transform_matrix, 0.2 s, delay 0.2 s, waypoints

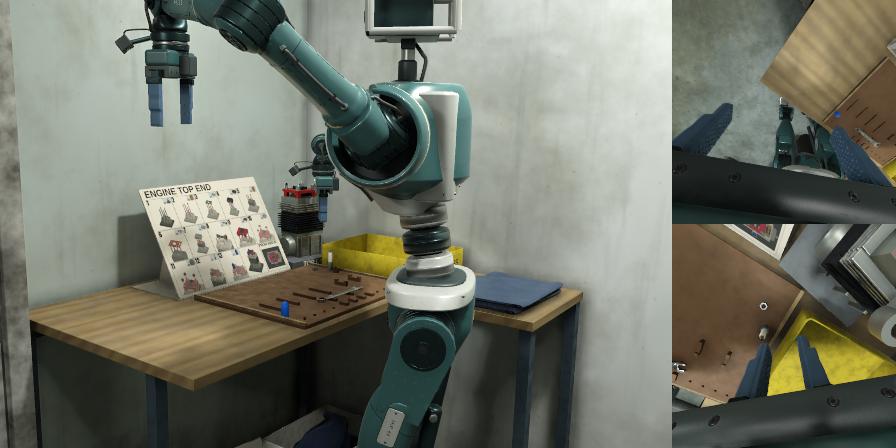R 333 -531 983, -1 0 -100, 33 -94 0, 30. L 430 231 1283, 0 0 -100, 0 -100 0, 110. Base. Camera -165 1453 1330, 22 -96 -18, -97 -23 2
right matrix: 0.944 0.331 -0.005 0.333 0.331 -0.944 -0.004 -0.531 -0.006 0.002 -1.000 0.983; gripper: 0.030
left matrix: 1.000 0.001 0.000 0.430 0.001 -1.000 -0.001 0.231 0.000 0.001 -1.000 1.283; gripper: 0.110
base: 0.000 0.000 0.000

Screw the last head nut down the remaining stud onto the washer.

right matrix: 0.654 0.756 -0.007 0.336 0.756 -0.655 -0.002 -0.512 -0.006 -0.004 -1.000 0.950
